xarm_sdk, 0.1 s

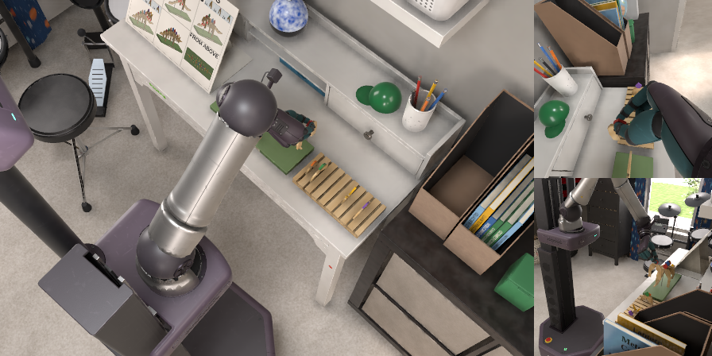R 560 15 250, 71 -7 -70, -21 -97 -11, 0, tips 15 38 124, 17 53 125, 7 45 62, -10 43 56, -22 42 51. Base. Camera -90 -402 1509, 33 29 -90, 64 -77 -1
arm.set_servo_cartesian([560.0, 15.3, 250.4, -170.9, -45.0, -18.6])
arm.set_gripper_position(0)
arm.move_thumb(14.7, 38.4, 124.0)
arm.move_index(16.5, 53.3, 125.0)
arm.move_middle(6.7, 45.3, 62.5)
arm.move_ring(-10.4, 43.2, 55.6)
arm.move_little(-22.0, 41.7, 50.9)
base.move(0.0, 0.0, 0.0)

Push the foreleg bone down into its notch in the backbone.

arm.set_servo_cartesian([565.8, 84.9, 263.7, -172.5, -45.4, -17.4])
arm.move_thumb(16.0, 49.3, 120.3)
arm.move_index(18.3, 43.1, 121.0)
arm.move_middle(6.7, 44.5, 63.1)
arm.move_ring(-10.7, 43.5, 55.3)
arm.move_little(-21.6, 41.7, 50.9)
base.move(0.2, 0.0, 0.0)
